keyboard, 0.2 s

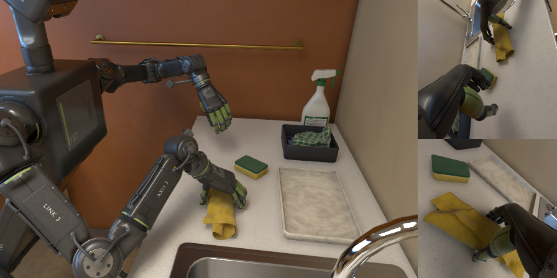R 34 554 700, -2 99 14, 100 1 10, 87, tips 15 -2 126, 21 98 126, 4 103 125, -13 99 122, -27 96 106. L 24 453 971, 25 96 9, -37 1 93, 41, tips 15 -19 124, 21 -75 125, 4 -75 126, -12 -76 121, -28 -78 109. Base. Camera 1483, 0 46 89, 100 0 0

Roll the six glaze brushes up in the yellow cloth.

R> a2 w1 x3 index 0 -3 1 middle 0 -2 0 ring 0 -1 0 little 0 -2 2 L> x1
